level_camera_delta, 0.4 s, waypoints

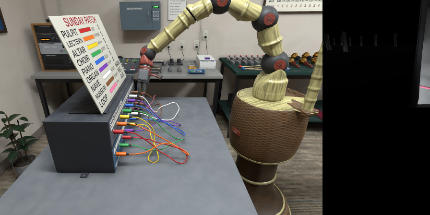R -116 430 948, -17 85 -50, 1 51 86, 13. Base. Camera 494, 0 42 91, 100 1 0

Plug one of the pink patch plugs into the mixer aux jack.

R498499501499500501515 B500500500
